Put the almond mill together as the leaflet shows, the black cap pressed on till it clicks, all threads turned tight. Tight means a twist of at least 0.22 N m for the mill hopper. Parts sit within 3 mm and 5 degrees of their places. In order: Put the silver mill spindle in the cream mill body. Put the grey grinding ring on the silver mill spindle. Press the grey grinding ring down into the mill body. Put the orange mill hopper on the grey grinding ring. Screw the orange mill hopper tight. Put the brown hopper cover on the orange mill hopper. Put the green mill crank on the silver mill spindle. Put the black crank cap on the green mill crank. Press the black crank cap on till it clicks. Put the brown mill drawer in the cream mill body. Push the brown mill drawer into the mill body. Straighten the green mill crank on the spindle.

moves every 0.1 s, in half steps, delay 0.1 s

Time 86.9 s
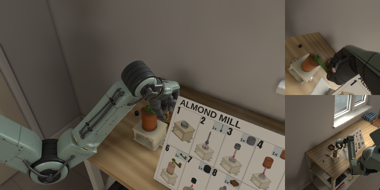C538 R510633396515599499545494589019t520536649i531574650m508574650r487552567e427629348

Rt500499500m500502500r500499506
Rt500501500r500499506
Rr500498505
Rr500498504
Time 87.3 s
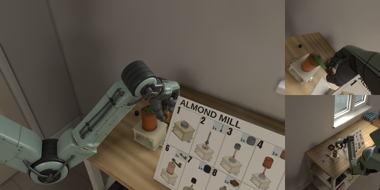C538 R510633396515599499545494589028t519532649i531579650m508580650r487550575e427629348

hold
hold
Rr500500501
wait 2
R500480500
R500456500499502501500t500499500i499501500
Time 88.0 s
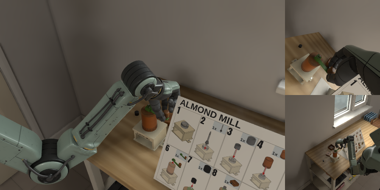C538 R510633396515599499545494589027t520533649i531579650m508580650r487548580e427629348

R498436504500504503500
R495426513501504504500
R488442525500506503500
R478468539500506503500
